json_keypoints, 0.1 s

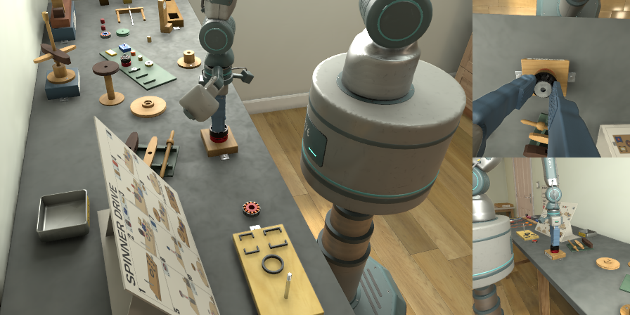R 381 -89 70, 0 0 -100, 16 99 0, 27. Base. Camera 501 797 704, -14 -76 -64, -99 17 2
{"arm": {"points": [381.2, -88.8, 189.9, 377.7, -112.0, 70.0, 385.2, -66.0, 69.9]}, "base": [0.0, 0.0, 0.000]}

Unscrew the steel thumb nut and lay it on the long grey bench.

{"arm": {"points": [375.2, -89.6, 189.9, 377.6, -99.4, 69.9, 370.4, -80.7, 69.9]}}
